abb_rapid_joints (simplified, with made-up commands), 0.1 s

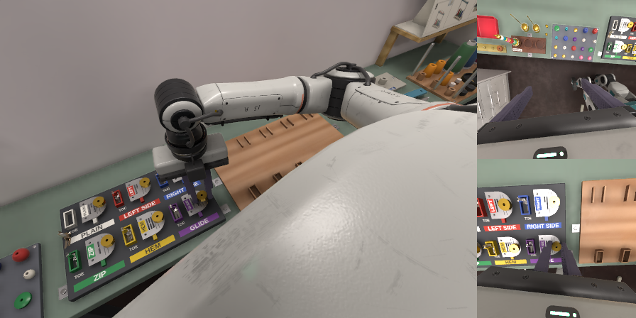R joints 57 42 -68 117 -111 100 92, 381 -165 32, -1 0 -100, -40 -92 0, 24. L joints -1 120 14 105 122 -94 20, 357 421 304, 0 0 -100, 0 -100 0, 128. Torso joints 358. Base. Head -42 52. Camera 126 -50 510, 46 -41 -79, -67 -74 0
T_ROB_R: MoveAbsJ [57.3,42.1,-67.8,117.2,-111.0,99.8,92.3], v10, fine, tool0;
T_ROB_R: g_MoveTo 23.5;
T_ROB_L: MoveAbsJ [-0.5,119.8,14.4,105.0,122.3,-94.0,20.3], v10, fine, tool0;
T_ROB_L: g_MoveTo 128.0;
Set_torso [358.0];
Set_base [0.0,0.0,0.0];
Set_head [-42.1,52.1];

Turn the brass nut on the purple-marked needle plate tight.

T_ROB_R: MoveAbsJ [55.0,41.6,-65.1,117.4,-112.1,101.2,117.5], v150, fine, tool0;
T_ROB_R: g_MoveTo 18.6;
